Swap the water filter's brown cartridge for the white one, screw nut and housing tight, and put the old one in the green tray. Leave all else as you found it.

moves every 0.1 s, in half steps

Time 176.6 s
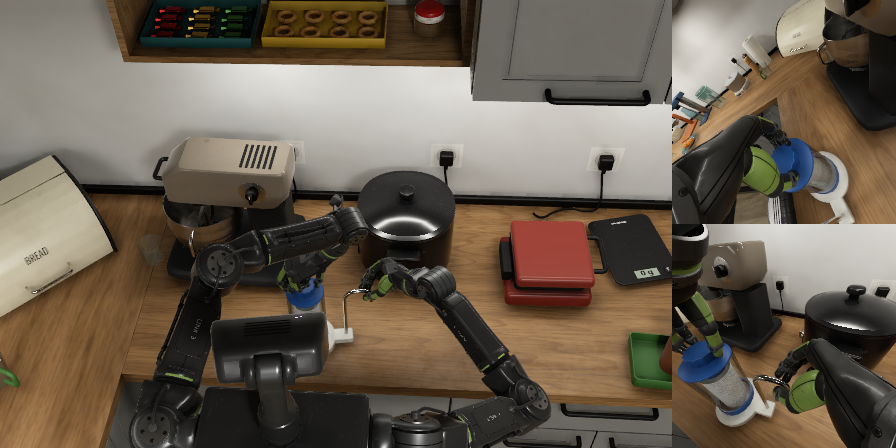C547 R503864535436577497494500600010t515534624i523559625m507559625r490540567l479539560e576854452 L469853533499600500600501503038t516479624i524428625m506425625r491460562l479460555e431794496

L496498498500586498500l500500498
L496498498500600498500r499500497l500500498e438470502
L494500497500602500500
L494500497500602500500t501467489i498516496m499516495r500499498l500499498
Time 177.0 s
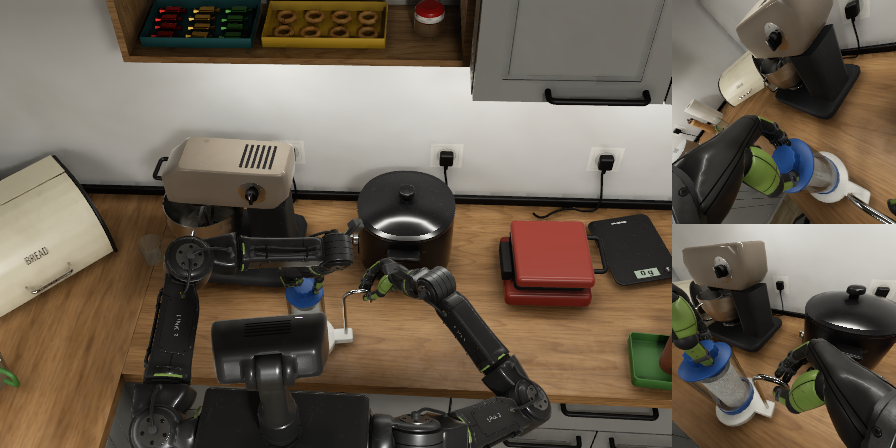C547 R503864534436577497494500600010t515534624i523559625m507559625r490540567l479539560e576854452 L469853533500600500577500436038t517480624i524429625m506425625r490460559l479460553e417789497

L494500499500602500500t500468490r500499498
L494500499500604500500
L494502499500604500500t499469491i498515496m500514496r500499499l500499499
L494502501500602500500e407510487
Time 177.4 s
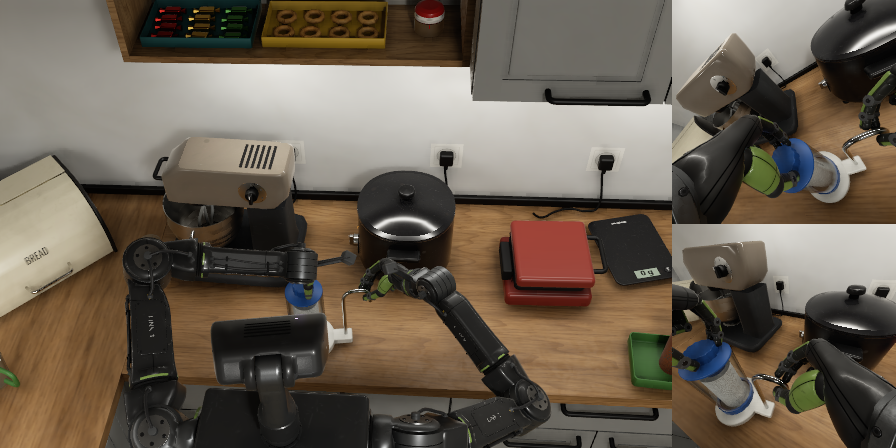C547 R503864534436577497494500600010t515534624i523559625m507559625r490540567l479539560e576854452 L469853533500600500511500401038t517480624i524429625m506425625r490459557l478459552e399789496

L494502501500602500500t499470491r500499499
L494504501500602500500i499514496r499499499
L494504501500598500500
L494504501500590498500e449530489
